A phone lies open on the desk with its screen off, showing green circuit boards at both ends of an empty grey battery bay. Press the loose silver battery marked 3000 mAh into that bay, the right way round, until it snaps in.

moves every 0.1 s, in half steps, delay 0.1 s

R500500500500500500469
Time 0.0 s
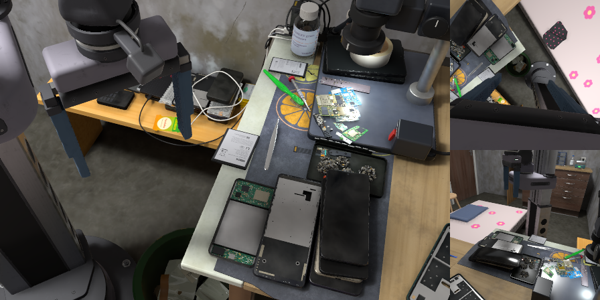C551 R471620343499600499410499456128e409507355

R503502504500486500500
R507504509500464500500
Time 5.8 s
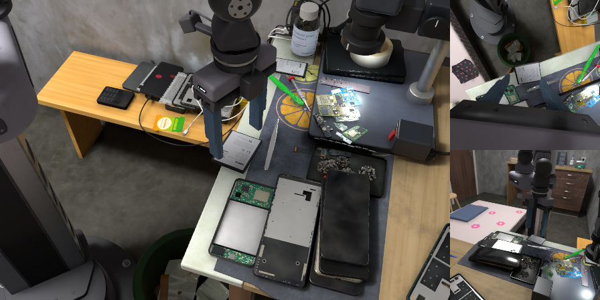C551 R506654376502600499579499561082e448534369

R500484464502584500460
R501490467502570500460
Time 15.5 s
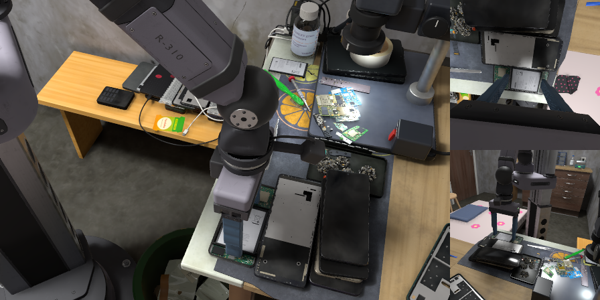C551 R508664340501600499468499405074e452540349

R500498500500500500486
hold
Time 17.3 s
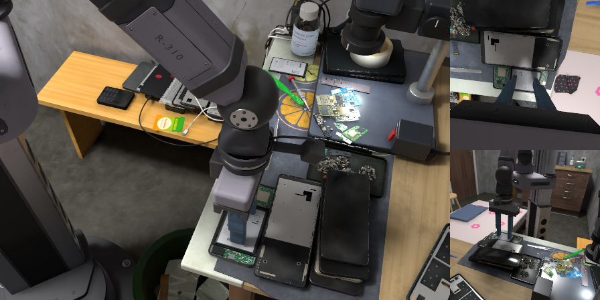C551 R507662340501600499468499405045e451539350

R500442500500500500540
R500434502500500500540
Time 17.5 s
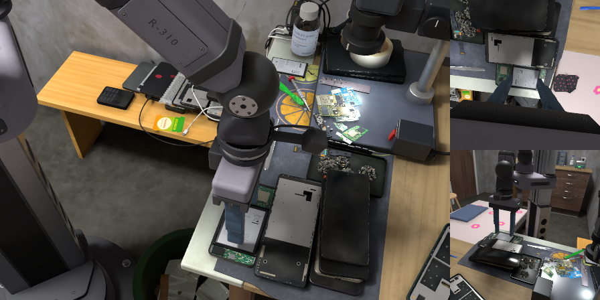C551 R507656340501600499468499405085e449535350

R498438502500500500540
R498450500500500500522
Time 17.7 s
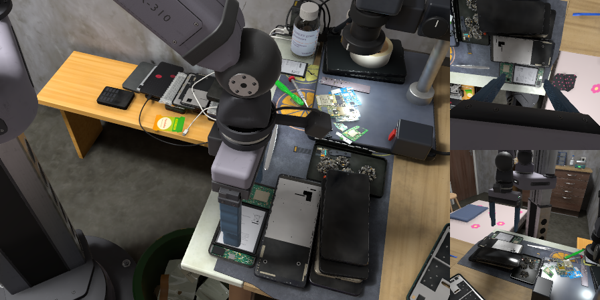C551 R508650340501600499468499405120e448533350

R500466500
R500480500
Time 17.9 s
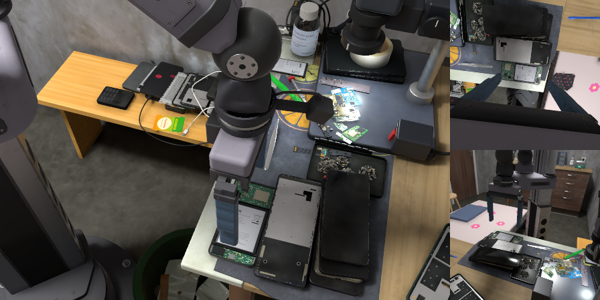C551 R507644340501600499468499405128e445530351

R500490500
R500498500
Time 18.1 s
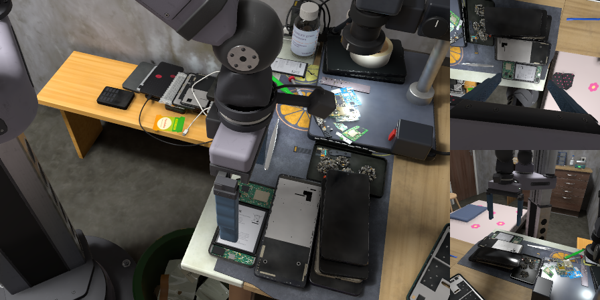C551 R507643340501600499468499405128e444529351

hold
hold
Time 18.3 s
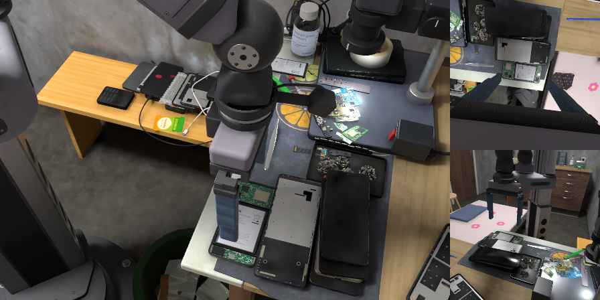C551 R507643340501600499468499405128e444529351

hold
hold
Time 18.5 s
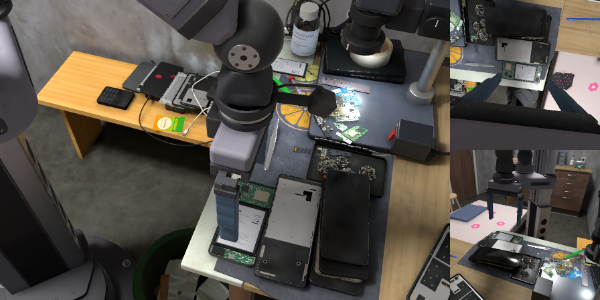C551 R507643340501600499468499405128e444529351

hold
hold
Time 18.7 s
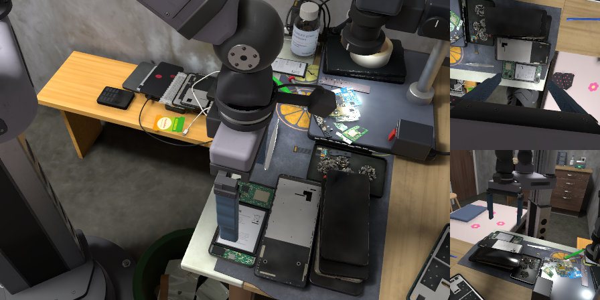C551 R507643340501600499468499405128e444529351

hold
hold
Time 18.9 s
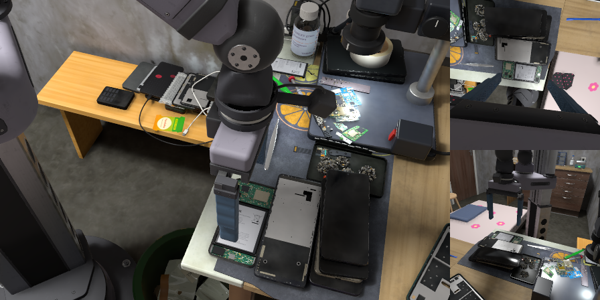C551 R507643340501600499468499405128e444529351

done
